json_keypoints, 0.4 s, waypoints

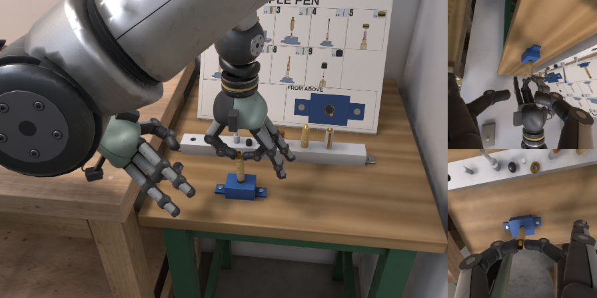R 342 -435 904, 1 0 -100, -30 -95 0, 8, tips 0 -16 129, 23 89 140, 0 10 130, -23 79 145. L 294 -328 954, 15 -81 -57, 99 12 8, 36, tips 0 28 129, 23 -103 129, 0 -26 130, -23 -103 129. Base. Camera -276 -383 1405, 79 -3 -61, -6 -100 -4
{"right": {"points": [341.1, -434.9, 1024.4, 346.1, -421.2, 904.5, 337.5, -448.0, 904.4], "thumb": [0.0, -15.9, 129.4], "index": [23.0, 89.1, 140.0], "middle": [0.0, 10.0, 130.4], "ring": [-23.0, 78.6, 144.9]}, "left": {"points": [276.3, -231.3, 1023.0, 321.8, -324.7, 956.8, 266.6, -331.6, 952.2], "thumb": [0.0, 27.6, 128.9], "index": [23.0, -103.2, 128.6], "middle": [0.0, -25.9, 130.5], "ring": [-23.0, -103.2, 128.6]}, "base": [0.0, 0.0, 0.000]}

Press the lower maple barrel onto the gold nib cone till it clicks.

{"right": {"points": [339.5, -434.8, 1006.8, 342.7, -424.8, 886.8, 336.6, -443.9, 886.7], "thumb": [0.0, 4.0, 116.4], "index": [23.0, 88.6, 140.0], "middle": [0.0, -18.2, 107.8], "ring": [-23.0, 78.7, 144.5]}, "left": {"points": [277.0, -232.7, 1022.0, 322.3, -326.1, 955.7, 267.2, -332.9, 951.1], "thumb": [0.0, 27.0, 129.1], "index": [23.0, -102.4, 129.2], "middle": [0.0, -26.2, 130.6], "ring": [-23.0, -102.4, 129.2]}, "base": [-0.3, 0.0, 0.000]}
